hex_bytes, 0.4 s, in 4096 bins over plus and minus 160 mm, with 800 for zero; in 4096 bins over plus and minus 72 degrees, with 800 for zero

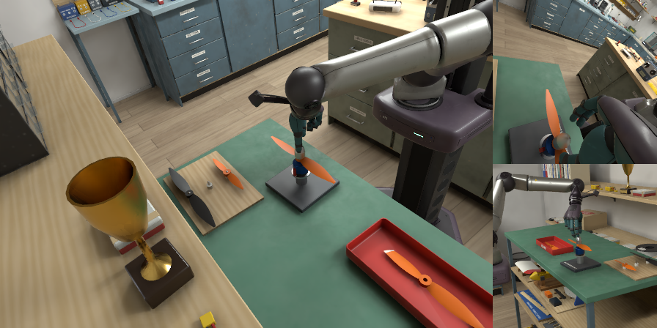R 52 542 672, -6 100 -3, 15 4 99, 50, tips 15 14 124, 24 79 125, 7 79 125, -10 40 66, -21 39 59. Camera 711, -10 67 74, 99 15 0

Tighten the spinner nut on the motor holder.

7408A654896099E7FF7AD800800800800800800800800800800800800800800800
